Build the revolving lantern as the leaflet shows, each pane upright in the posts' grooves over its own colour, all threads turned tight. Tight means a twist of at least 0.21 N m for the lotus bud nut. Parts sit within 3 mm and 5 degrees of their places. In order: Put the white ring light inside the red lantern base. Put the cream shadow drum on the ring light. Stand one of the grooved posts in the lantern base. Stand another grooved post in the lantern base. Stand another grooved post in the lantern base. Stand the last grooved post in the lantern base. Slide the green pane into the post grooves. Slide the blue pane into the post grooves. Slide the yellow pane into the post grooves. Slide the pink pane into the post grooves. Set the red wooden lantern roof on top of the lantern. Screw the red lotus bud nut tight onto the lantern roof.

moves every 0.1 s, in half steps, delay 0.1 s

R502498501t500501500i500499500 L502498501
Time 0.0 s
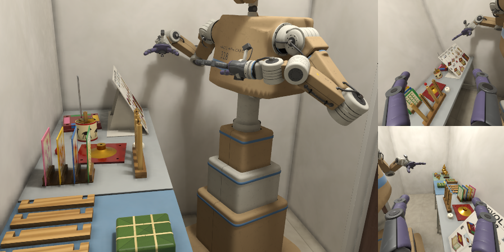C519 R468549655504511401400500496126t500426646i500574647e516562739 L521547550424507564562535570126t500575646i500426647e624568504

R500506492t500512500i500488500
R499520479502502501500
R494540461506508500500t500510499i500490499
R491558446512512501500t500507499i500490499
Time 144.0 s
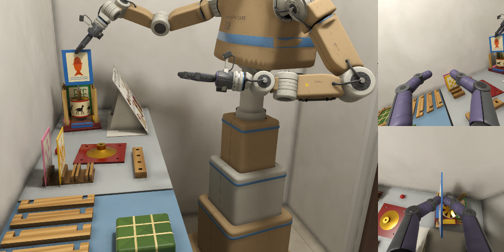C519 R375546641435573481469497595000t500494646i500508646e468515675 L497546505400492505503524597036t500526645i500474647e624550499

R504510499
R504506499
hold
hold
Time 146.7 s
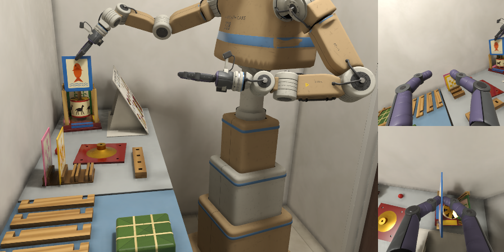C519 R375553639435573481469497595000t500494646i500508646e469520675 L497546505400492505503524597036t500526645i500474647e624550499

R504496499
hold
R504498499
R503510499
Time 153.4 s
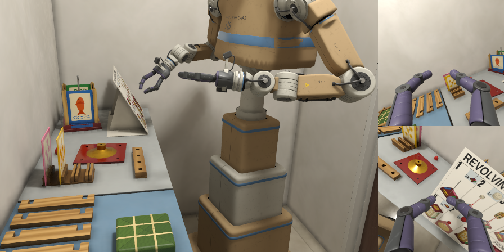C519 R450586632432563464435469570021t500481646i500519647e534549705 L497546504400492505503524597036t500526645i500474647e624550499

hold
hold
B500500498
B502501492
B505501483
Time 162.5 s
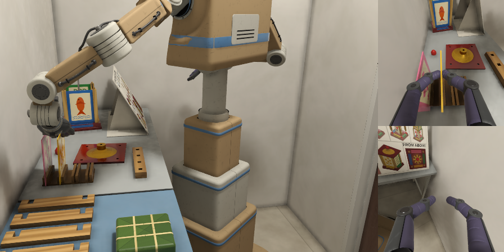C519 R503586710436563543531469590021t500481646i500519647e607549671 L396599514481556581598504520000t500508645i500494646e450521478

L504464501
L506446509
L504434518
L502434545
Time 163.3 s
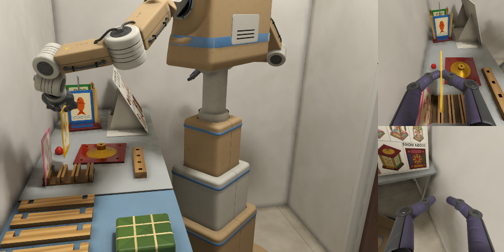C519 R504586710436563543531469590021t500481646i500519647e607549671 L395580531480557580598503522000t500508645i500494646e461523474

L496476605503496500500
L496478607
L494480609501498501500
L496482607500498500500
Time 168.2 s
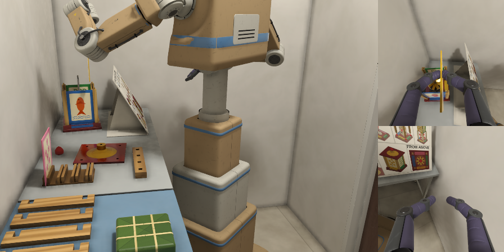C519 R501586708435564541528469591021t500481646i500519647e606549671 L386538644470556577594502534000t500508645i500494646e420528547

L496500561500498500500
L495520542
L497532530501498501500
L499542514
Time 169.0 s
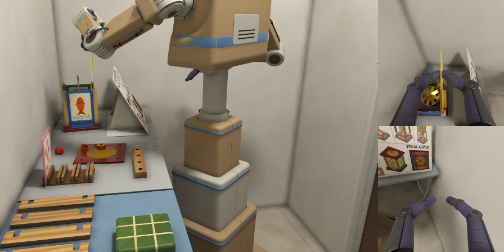C519 R501586708435564541528469591021t500481646i500519647e606548671 L384547661469556577593503536000t500508645i500494646e424529558

L502506496
hold
L500498497
hold
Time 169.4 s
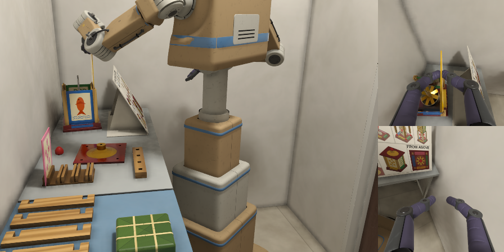C519 R501586708435564541528469591021t500481646i500519647e606548671 L384549661469556577593503536000t500508645i500494646e424530557

hold
hold
hold
L502494496
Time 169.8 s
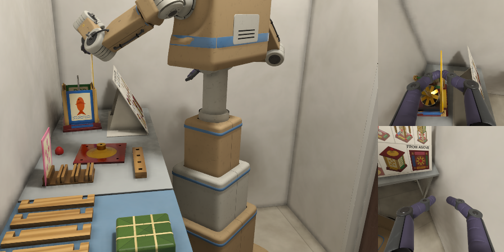C519 R501586708435564541528469591021t500481646i500519647e606548671 L384549661469556577593503536000t500508645i500494646e424530557

L502494493
hold
hold
hold
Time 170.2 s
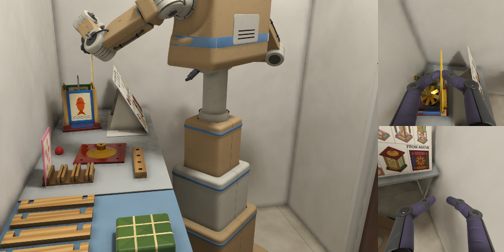C519 R501586708435563541528469591021t500481646i500519647e606548671 L384549660469556577593503536000t500508645i500494646e424530557

hold
hold
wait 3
L503502497
L503506497
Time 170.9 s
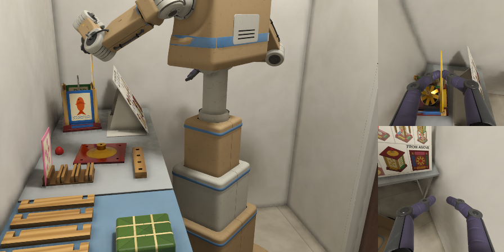C519 R501586708435563541528469591021t500481646i500519647e606548671 L384549660469556577593503536000t500508645i500494646e424530557

L503504497
L503500497
L501504499
L500508497
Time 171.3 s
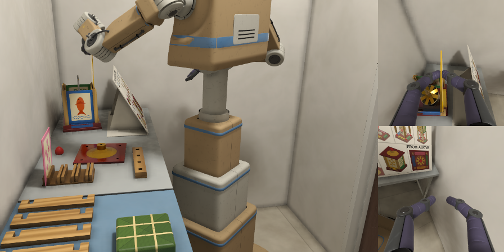C519 R501586708435564541528469591021t500481646i500519647e606548671 L384550660469556577593503536000t500508645i500494646e424531557

L502510496
L502508496
hold
hold
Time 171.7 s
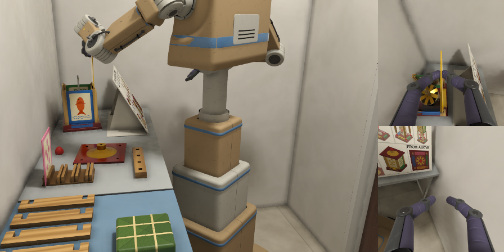C519 R501586708435564541528469591021t500481646i500519647e606548671 L384553660469556577593503536000t500508645i500494646e425532556

hold
L500512497
L500528497
L499546496500500497500
L499556496e509514495
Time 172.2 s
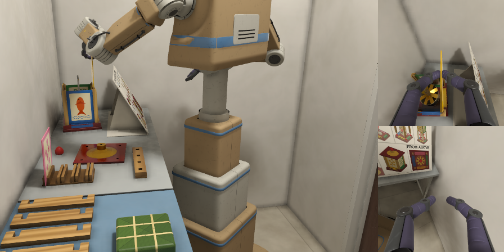C519 R501586708435564541528469591021t500481646i500519647e606548671 L384556660469556577593503536000t500508645i500494646e426533556

L499562496501498499500e510516496
L500566497e513518499
L503564497
L502564496
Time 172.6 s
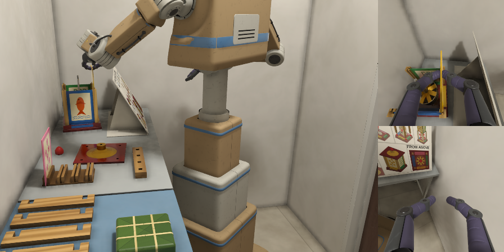C519 R501586708435564541528469591021t500481646i500519647e606549671 L384570660469556577593501536000t500508645i500494646e428537555

L502566496500500500500
L500562497
L501556499
L503546497
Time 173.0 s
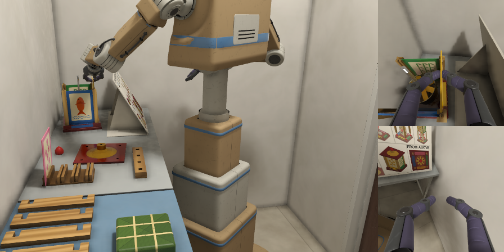C519 R501586708435564541528469591021t500481646i500519647e606549671 L384584660470556577593501536000t500508645i500494646e432540556

L503534497
L502520496
hold
hold
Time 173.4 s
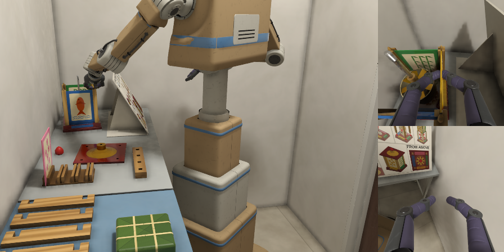C519 R501586708435563541528469591021t500481646i500519647e606549671 L384592660469556577593501536000t500508645i500494646e434541559

hold
hold
R509516495497502497500
R529560490492504494500e505508471
R558616477484508488500e511512441
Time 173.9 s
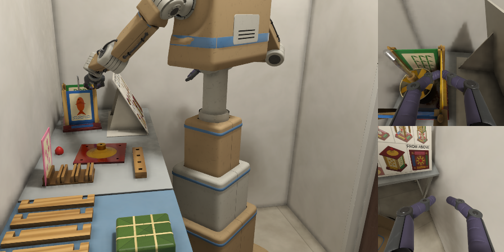C519 R501587708435564541528470591021t500481646i500519647e606549671 L384593660469556577593501536000t500508645i500494646e434541559

R594664454477512481500e516512414
R632690425473516473500e520506397
R660690396473516471500e519496390
R669670374476514471500e516488393
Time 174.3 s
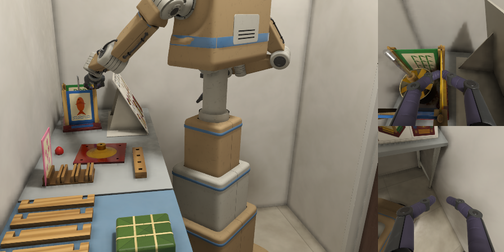C519 R520620699448578535532480593021t500481646i500519647e610550654 L384593660469556577593501536000t500508645i500494646e434541559

R651624377481512474500e509484413
R609578405487508480500e505488441
R556534449492504488500e501494469
R519510482
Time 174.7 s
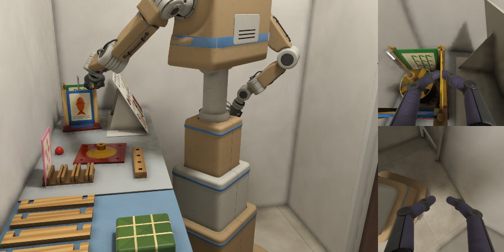C519 R551649675466590526537487592021t500481646i500519647e613547635 L384593660469556577593501536000t500508645i500494646e434541559

hold
L501498499
hold
hold
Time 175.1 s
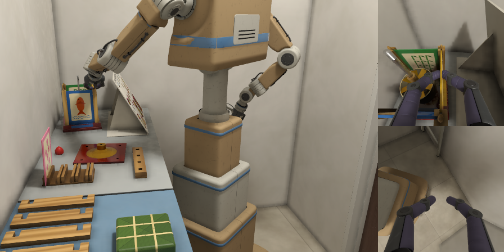C519 R554650673468591525538488592021t500481646i500519647e613547634 L384593660469556577593501536000t500508645i500494646e434541559

hold
R499496499
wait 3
Lt500492497i500511495
R500498500 Lt500499500i500501500
Lt500502500i500498500
Lt500504500i500496500
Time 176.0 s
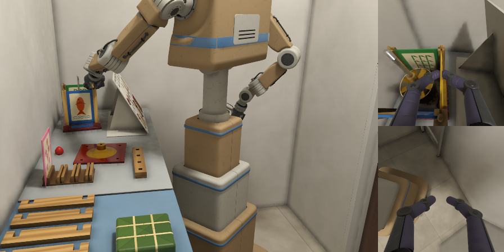C519 R554650673468591525538488592021t500481646i500519647e612547634 L384593660469556577593501536000t500509646i500493647e434541559

Lt500511500i500489500
Lt500511500i500488500
Lt500506500i500492500
hold
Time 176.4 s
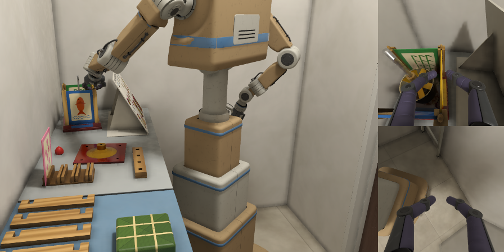C519 R554650673468591525538488592021t500481646i500519647e612547634 L384593660470556577593501536020t500519646i500483646e434541559

hold
hold
L503488494
L506470483
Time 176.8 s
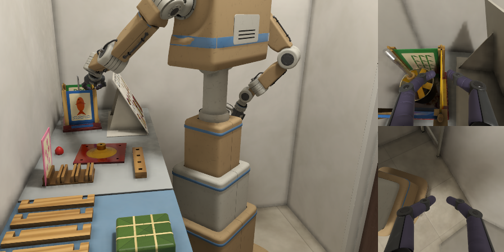C519 R554650673468591525538488592021t500481646i500519647e612547634 L384593660470556577593501536022t500520646i500481646e434541559

L509450465
L509436442500502500500e480504428
L509438421e478500414
L508446403499504499500
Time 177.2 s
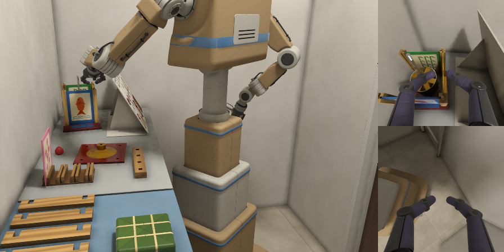C519 R554650673468591525538488592021t500481646i500519647e612547634 L386582651470557577593501536022t500520646i500481646e432543549

L506462394499504499500
L503470388499504499500
L503478385497504500500
R501498499 L502484384497506500500
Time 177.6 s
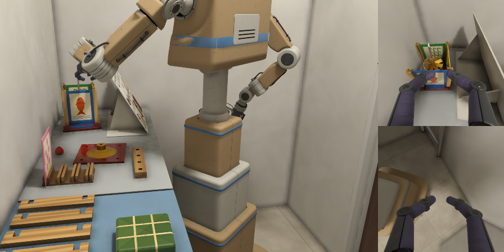C519 R554650673468591525538488592021t500481646i500519647e612547634 L387575629471558576594501534022t500520646i500481646e430542528

L502488387
L503492383499504499500
L503494383499504499500e516450396
L501496385497504500500
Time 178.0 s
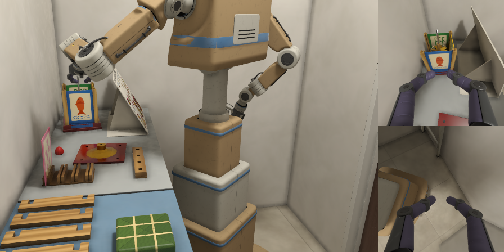C519 R554650673468591525538488592021t500481646i500519647e612547634 L387573604473559576595502532022t500520646i500481646e432537506

L502498387497504500500
L503500388497506500500
L502502387
L500504388497504500500
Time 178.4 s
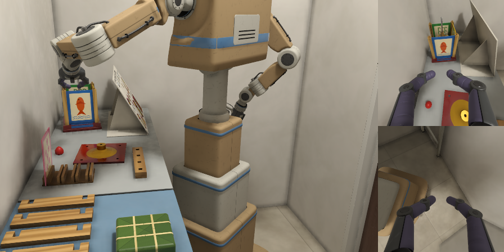C519 R554650673468591525538488592021t500481646i500519647e612547634 L387573580476560576596502529022t500520646i500481646e437523486

L503506388497504500500e536446451
L503508388497504500500e550480460
L502512384497504500500
L502514387
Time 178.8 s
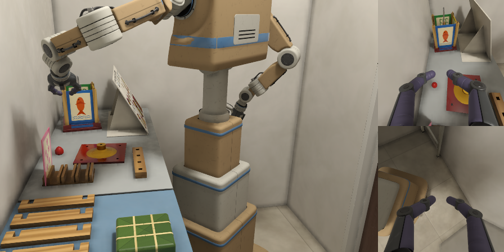C519 R554650673468591525538488592021t500481646i500519647e612547634 L387575556478561576597503525022t500520646i500481646e445511475

L502516387497502500500
L500518385496502498500e522500488
L499522387496502498500e507502496
L500526388496502498500e496498501
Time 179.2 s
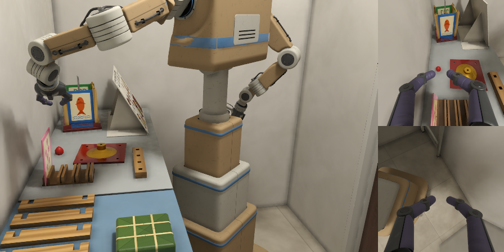C519 R554650672468591525538488592021t500481646i500519647e612547634 L387578532480563575597503523022t500520646i500481646e452511471

L502532392
L501540404499502499500
L500542426
L499536463497500500500
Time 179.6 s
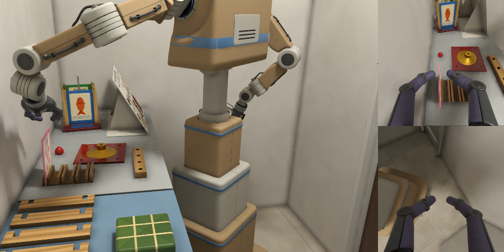C519 R554650672468591525538488592021t500481646i500519647e612547634 L386585511482563575598503521022t500520646i500481646e448509472

L500528489497500500500
L500516500
L501506501
hold
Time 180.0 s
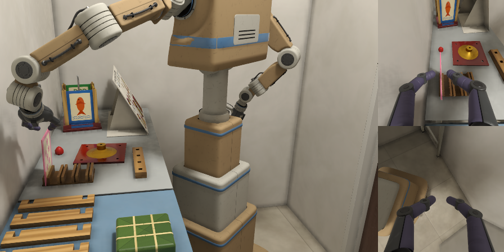C519 R554650672468591525538488592021t500481646i500519647e612547634 L386591508482564575598503521022t500520646i500481646e444510474

hold
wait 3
L503498506
hold
hold
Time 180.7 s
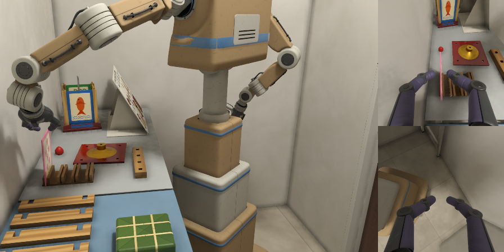C519 R554650672468591525538488592021t500481646i500519647e612547634 L386591508482564575598503521022t500520646i500481646e444510475

hold
L501506507
L500516511t500496499i500507498
L497520514499500501500t500497500i500503500
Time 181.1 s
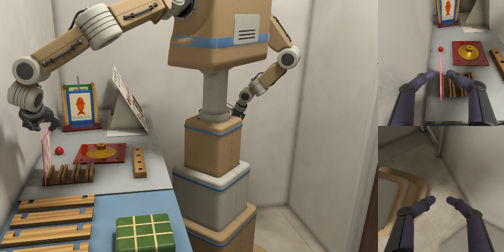C519 R554650672468591525538488592021t500481646i500519647e612547634 L386592508482564575598503521022t500520646i500481646e444511475

L497524514t500496499i500507498
L498520513t500500501i500499501
L498516510t500496499i500507498
Lt500502501i500498501
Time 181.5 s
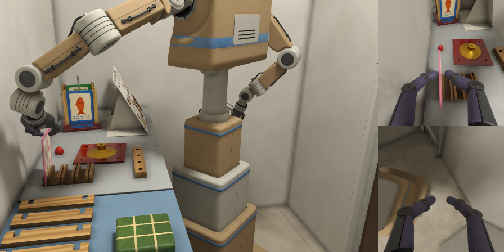C519 R554650672468591525538488592021t500481646i500519647e612547634 L385597511482564574598503521013t500516645i500486645e443514477

Lt500501501
hold
Li500498501
Lt500495500i500504501
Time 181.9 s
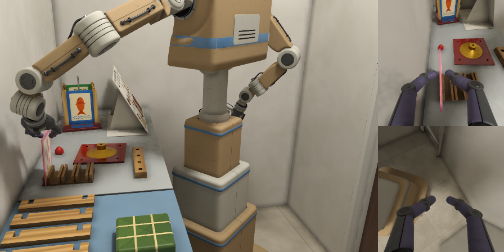C519 R554650672468591525538488592021t500481646i500519647e612547634 L385599511482564574598504521015t500517646i500485646e442515478

hold
Lt500495500i500505500
Lt500495500i500506500
Lt500495500i500506500
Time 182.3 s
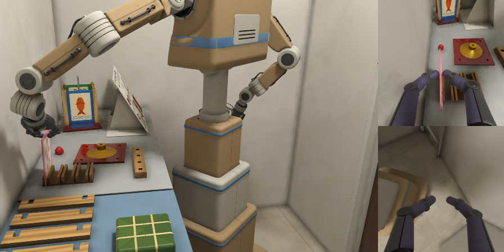C519 R554650672468591525538488592021t500481646i500519647e612547634 L385599511482564574598504521005t500511646i500489647e442515478

L503498503500502500500t500495500i500506500
L503494503t500496498i500506497
L503480500500500500500t500491495i500515492
L504464502t500485492i500522487
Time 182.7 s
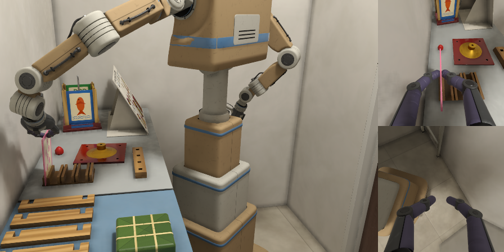C519 R554650672468591525538488592021t500481646i500519647e612547634 L385598512482564574598503520000t500508646i500492647e442515478

L505444509t500485492i500522487
L505430520500498500500t500484492i500523487
L502430547
L501440578501496501500e529498481
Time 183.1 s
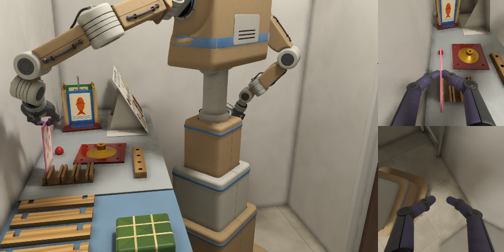C519 R554650672468591525538488592021t500481646i500519647e612547634 L386587514482565574598503521000t500507646i500493646e446510473

L499458599501496501500
L498472610500494500500
L497484612501494499500
L497488612503494500500
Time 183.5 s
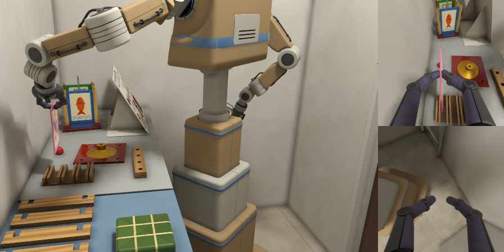C519 R554650673468591525538488592021t500481646i500519647e612547634 L385580535479565573597503525000t500507646i500493646e451512471

L498490613
L498490610501496501500
L499488593e466510526
L498486572e472508523
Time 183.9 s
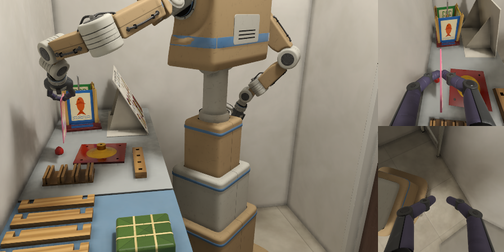C519 R554650673468591525538488592021t500481646i500519647e612547634 L385579558477565573596503528000t500507646i500493646e445516476

L501488543500498500500e484508515
L501492516e494502505
L503496503
hold
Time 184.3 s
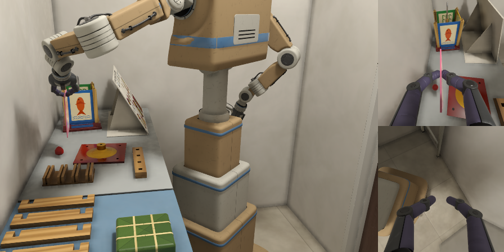C519 R554650673468591525538488592021t500481646i500519647e612547634 L384577565476565572596503529000t500507646i500493646e441517479

hold
R501490501e495494488 L501490501e504506502
R501476501e487482474 L501474501e511506506
R501460501e483468467 L503458500e512496508
